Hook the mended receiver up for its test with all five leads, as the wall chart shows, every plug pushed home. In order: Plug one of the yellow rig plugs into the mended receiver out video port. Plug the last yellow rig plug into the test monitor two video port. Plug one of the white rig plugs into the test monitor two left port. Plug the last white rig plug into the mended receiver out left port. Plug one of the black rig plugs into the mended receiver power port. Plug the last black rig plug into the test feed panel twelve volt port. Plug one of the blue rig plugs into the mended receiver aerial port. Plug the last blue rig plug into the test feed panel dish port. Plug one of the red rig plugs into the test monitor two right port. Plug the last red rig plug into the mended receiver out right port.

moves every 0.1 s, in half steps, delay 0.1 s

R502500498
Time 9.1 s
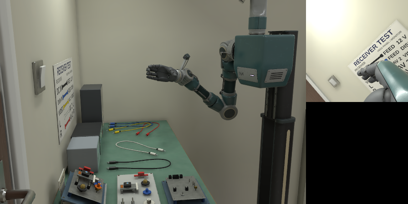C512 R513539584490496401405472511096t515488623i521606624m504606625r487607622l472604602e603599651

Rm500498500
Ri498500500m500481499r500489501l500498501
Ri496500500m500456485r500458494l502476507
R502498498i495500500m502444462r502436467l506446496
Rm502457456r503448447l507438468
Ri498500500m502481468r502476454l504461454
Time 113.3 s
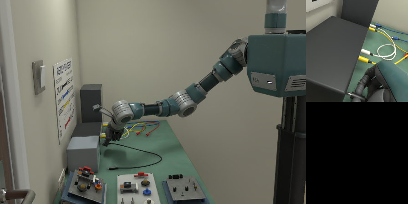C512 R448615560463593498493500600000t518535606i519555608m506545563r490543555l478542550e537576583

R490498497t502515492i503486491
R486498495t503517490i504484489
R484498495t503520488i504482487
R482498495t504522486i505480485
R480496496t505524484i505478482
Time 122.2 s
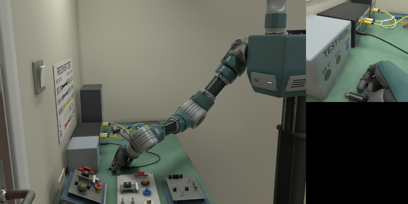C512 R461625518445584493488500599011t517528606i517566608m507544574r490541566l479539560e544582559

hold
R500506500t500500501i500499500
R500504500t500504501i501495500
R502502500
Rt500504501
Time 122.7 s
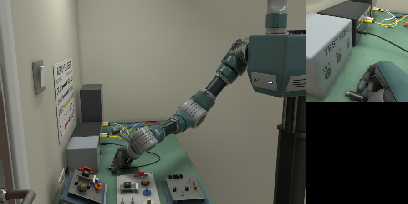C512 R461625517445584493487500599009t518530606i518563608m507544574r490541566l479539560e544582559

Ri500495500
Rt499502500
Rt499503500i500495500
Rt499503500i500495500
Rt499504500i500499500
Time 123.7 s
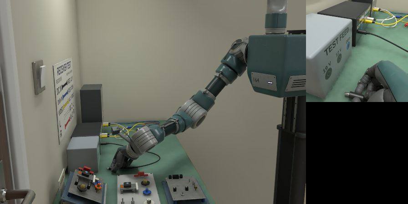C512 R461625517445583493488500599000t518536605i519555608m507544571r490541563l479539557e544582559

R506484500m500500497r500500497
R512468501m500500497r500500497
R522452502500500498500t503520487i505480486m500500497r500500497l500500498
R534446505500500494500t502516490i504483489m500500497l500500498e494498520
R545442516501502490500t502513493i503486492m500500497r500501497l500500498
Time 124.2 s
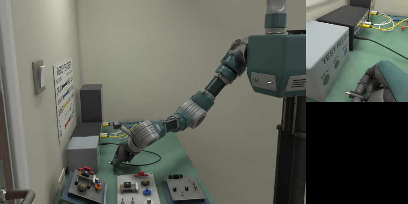C512 R464619518446584493487500599000t518536606i519556608m507544567r490540559l479539554e544582561

R534450531503502488500t502515491i504484490m500500497l500501498
R500470544503502490500t502518488i504482487
R464492547503502492500t503520486i505480485m500501498r499501499
R447510532500502494500t502518489i504482488r499501499l500501499
R451514512t502513492i503486491m500501498r499501498
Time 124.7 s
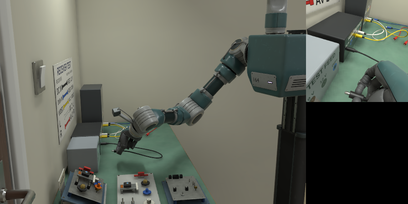C512 R463612528454589495489500599000t518536606i519556608m507545563r490542557l479540551e541580568

R462514499t502512493i503487492m500501499r500501499l500501499
R476508498t502515491i503484490r500502499l500501500
R490504499t502513493i503487492l500501500
Rt502512493i503488492m500500501
hold
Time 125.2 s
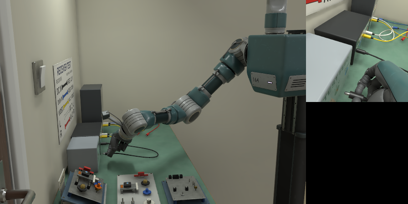C512 R457614528454589495489500599000t518536606i519555608m507546562r490543555l478542551e539578565

hold
R494504498500504500500
R488506497502508498500
R486504497
R490502497500504500500
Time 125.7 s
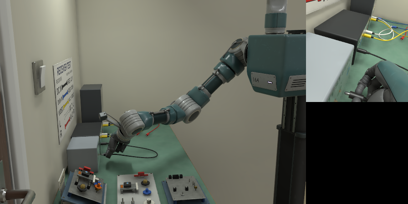C512 R455615527455589497492499600000t518535606i519555608m507546562r490544555l478542551e538576562

hold
hold
hold
R502496498500500498500
R502496498500500496500
R498496498
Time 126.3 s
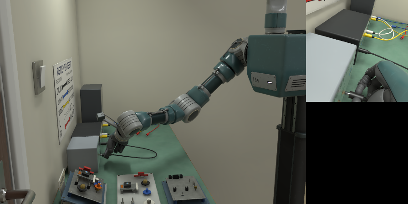C512 R454615527455589497493500600000t518535606i519555608m507546562r490544555l478542551e537576561

R496498500
R494498500
R494498498
R492498497
R490498497t502513493i503487492
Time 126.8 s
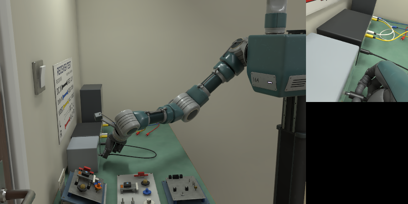C512 R452615527456590497493500600000t518535606i519555608m507546562r490544555l478542551e536574560

R488496497t502516491i503484490
R484496497t503518489i504482488
R482496497t504521487i505480485
R482496495t505523485i505478483
Rt506525483i506476481
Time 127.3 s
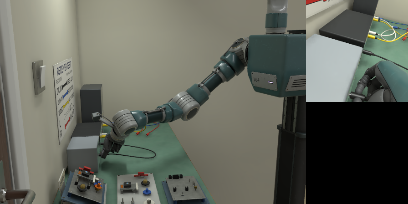C512 R450615527456590497493500600000t516536605i519556608m507546562r490544555l478542551e535572558

R488496497
hold
Rt505524483
hold
R494496498t503513493i503486492
R500496498t501500500i500499500
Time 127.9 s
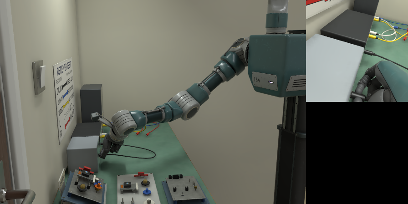C512 R450615527456590497494500600000t516536605i519556608m507546562r490544555l478542551e535572557

R504498498t500499500i500501500
R504498498t500498500i500502500
R506494498t500498500i500501499
R506488500t500497500i500502500e493494507
R510478501t500496500i499503499
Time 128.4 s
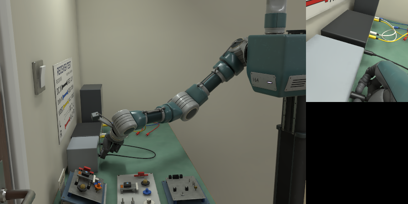C512 R450615527456590497493500600003t515534606i518559608m507546562r490544555l478542551e535573558

R512468501t500499500
R513468515t501500500i500503499m500499504r500498504l500499503
R507476543i500502500m500499506r500499503
R500482576t502500500i500501500r500498507l501498506
R498482602500500502500t501499501m499500506r500499503l501499503
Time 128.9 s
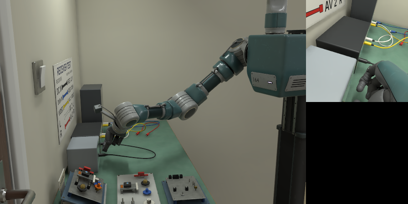C512 R452608534456590497493500600007t516532606i518563608m507544568r490542559l478541554e535574568

R496478620500500504500m499500505
R497476632500500504500m500499505r500500502l500500502e513504611
R497476638500500504500m500500502e515496614
R497478642502500504500m500500502e521490612
R497480642500500504500m500500501r500500502l500500502e528486605
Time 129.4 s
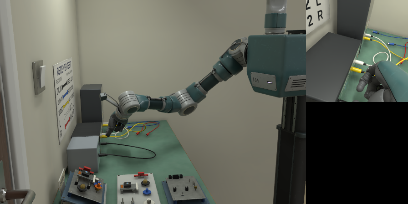C512 R451604564454588497493500600007t517531606i518563608m506544573r490541563l478540557e538576589

R497482640500500504500e530480601
R497486640r500500502e532476595
R497490642502502504500r500499501l501499501e535474589
R497492642r500499501e537470583
R499494642500500504500e538466579
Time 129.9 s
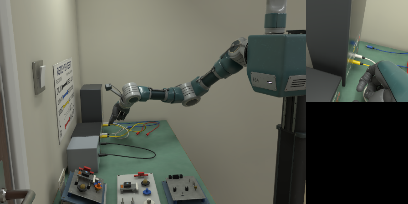C512 R449601604451587497494500600007t517531607i518563608m506544574r490540566l479539560e549569619

R499498642500500504500e538466571
R499506642500500504500e537468561
R497514640500500504500e532468551
R497520640500500504500e525470542
R497526638502500504500e518476530
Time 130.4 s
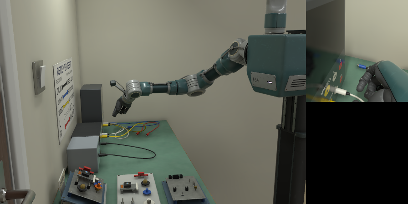C512 R448603636448585496493501600007t517531607i518563608m506544574r490540566l479539560e556563632

R499532636502500504500e511484519
R500536622e502492506
R502542604500502502500e491500493
R500542574500502502500
R500542544
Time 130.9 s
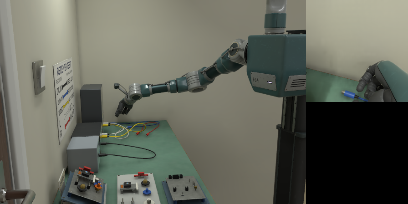C512 R447613669446584496494500600007t517531607i518563608m506544574r490540566l479539560e558559635

R503532518
R504516504
hold
hold
hold
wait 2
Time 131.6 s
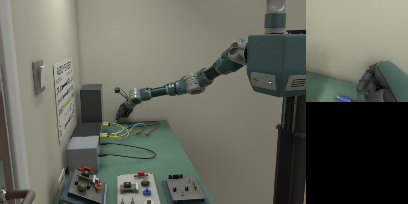C512 R447617671446584497494500600007t517531607i518563608m506544574r490540566l479539560e557560633

R504498496
hold
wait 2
R498512500t500497500i499503500
R492526499
R490536499
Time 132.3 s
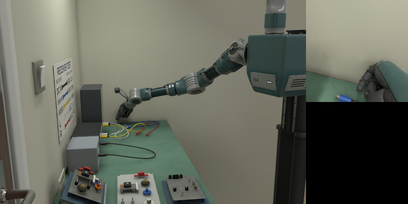C512 R447619671446584497494500600009t517530606i518564608m506544574r490540566l479539560e555562631

R492534499500498502500
R498530500
R502520500
R504508498
hold
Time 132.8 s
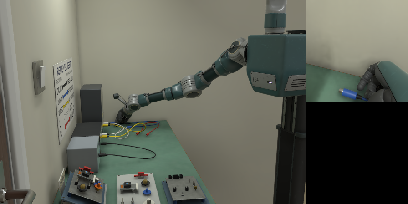C512 R444626671445583496493500600011t518528606i517566608m506544574r490540566l479539560e551563627

hold
R504502498t500505500i501495500
R504498498
hold
Ri500495500
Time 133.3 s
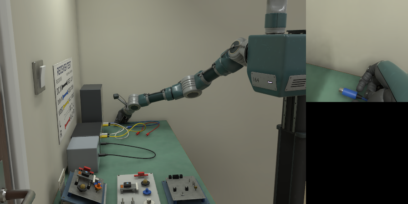C512 R444626671445583496493500600006t518532606i518561608m506544574r490540566l479539560e551564627

Ri500495500
Rt499502500
Rt500502500i501495500
Rt500503500i500500501
Rt500504499i501495498
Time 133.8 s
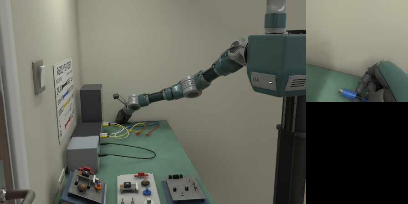C512 R444626671445583496493500600001t518534606i519557608m506544574r490540566l479539560e551564627

Rt501515492i503486491m500500498r500500498l500501498
Rt503523485i505478484m500500497r500500497l501500497
Rt503523484i505478483m500500497
Rt502518489i503484489m500500497r500500497l501500497
R504490498t502517490i503485490m500500497r500500497
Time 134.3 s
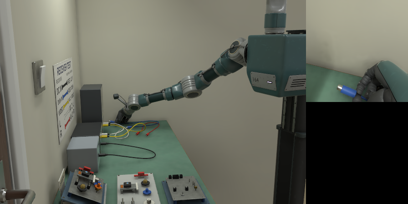C512 R445626671445584496493500600000t518539604i520553605m507544571r490540563l479539557e551564627

R506476496t502516491i503485491m500500497l500500498
R510458497m500500497r500500497l500500498
R519442493498500500500t502512493i502488493m500500497l500500498
R529428490t501511494i502489494m500500497r500501497l500501498
R542416481494500500500m500500497l500501498e549452564
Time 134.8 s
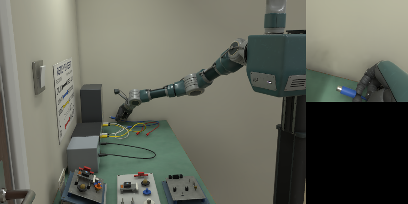C512 R447616670445584496493501600000t517538605i519553607m507544566r490540559l479540553e558560634

R553412468494498500500t502514492i503486491r500501498e559440569
R562416453492498499500t503517490i503483489m500501498r500501498l500501499e559430565
R567428435492498499500t503519487i504481486l500501499
R566440423490498499500t504522485i505479484r499501499
R565450413490498499500t504524483i505478482r499502499l500501499
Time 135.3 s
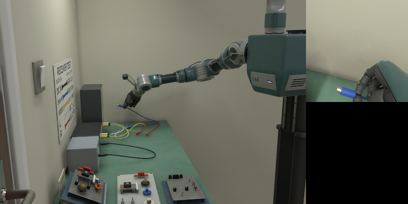C512 R462597658446583490492507599000t517539605i519553607m507545563r490542556l478541551e573544649

R564460409490498499500t505524483
R560466405492498499500
R552476400492498499500i505477482e518512501
R543482393492500499500e500504500
R535492388492500499500e482498497
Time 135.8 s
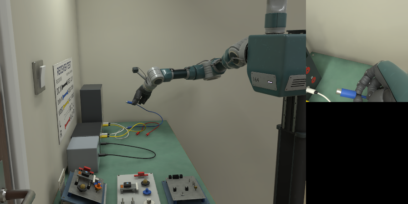C512 R475590636446583484491513599000t516539605i519553607m507545563r490543556l478542551e580546651

R525498386490498499500e470494494
R519506387490498499500e459500487
R513510389492498499500e454524474
R505518388492500499500e453558458
R493526387490498499500t505520487i505480485m500501499e453580442
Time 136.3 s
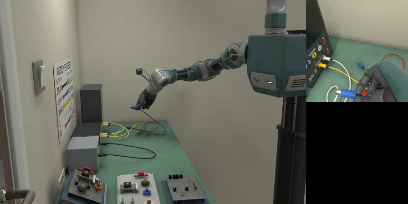C512 R479591608447582478490520598000t516539605i519552608m507545563r490543556l478542551e572547648

R481534390490498499500t504516490i504484488m500501498r500501498l500501499e453586430
R470542397492498499500t503512494i502487492
R457548406492498499500i503488493r500500499
R449554416492498499500t503512494m500500501r500500501l501499500
R442554429492498499500t503513493i502487491l501499501
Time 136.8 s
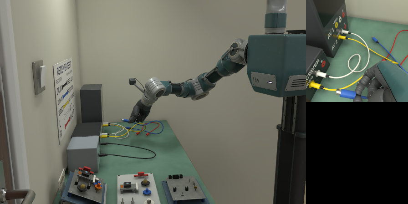C512 R471600582448581472489527596000t516539606i519553608m507546561r490544554l477543550e559567630

R441552441t504516491i504485489r500500501
R443544455496500500500t504518489i504482487e466518443
R450536470t504521486i504480484
R461526485t505523484i505479482
R475518492t506525482i506477480
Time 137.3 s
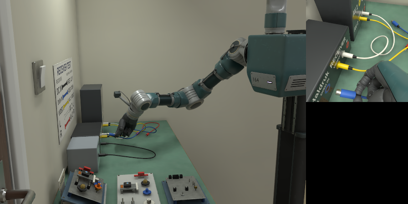C512 R457612570449580468489530595000t516539605i519552608m507546562r490543556l478542551e550575613

R488508497
R498502500t506520487i505480484
Rt505516491i504483488m500500498r500501498l500501499
Rt504512494i503487491
Rt504511494i503488492m500500499r500500499
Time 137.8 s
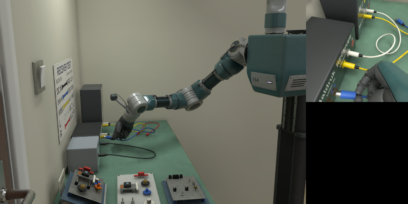C512 R454614569449580468489531595000t515540605i519553608m507546561r490544555l478543550e548576610

Rm500500501r500500501l500499501
hold
hold
hold
R506500498497506490500
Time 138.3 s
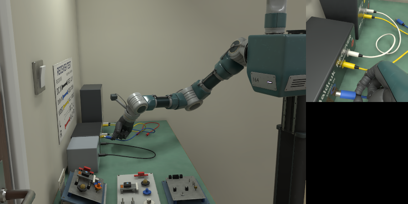C512 R454614570449580468489531595000t515539605i519553608m507546562r490544555l477542551e548576610

R510502499494512479500
R510502497488514471500
R512504499486516469500
R514504499486516469500
R514506499486516469500
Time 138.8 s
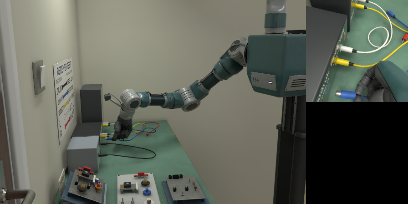C512 R456615569462586466506539592000t515539605i519553608m507546562r490544555l477542551e545575606

R512504499486512475500
R510502499489510481500
R508500499495506490500
R504498498498502496500
hold
